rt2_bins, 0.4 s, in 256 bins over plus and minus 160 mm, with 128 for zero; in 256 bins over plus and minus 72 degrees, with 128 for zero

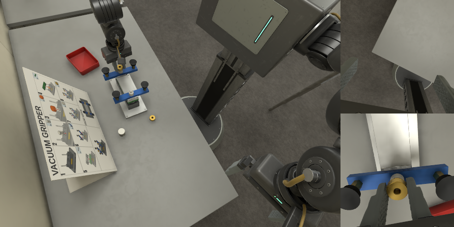R 440 -302 149, 0 0 -100, 99 -17 0, 27. L 533 342 434, 0 0 -100, 0 -100 0, 110. Base. Camera 714 206 840, -38 -25 -89, -73 67 12

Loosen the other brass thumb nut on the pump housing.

0 128 128 128 128 128 218 213 128 128 128 128 128 128 0 128 128 128
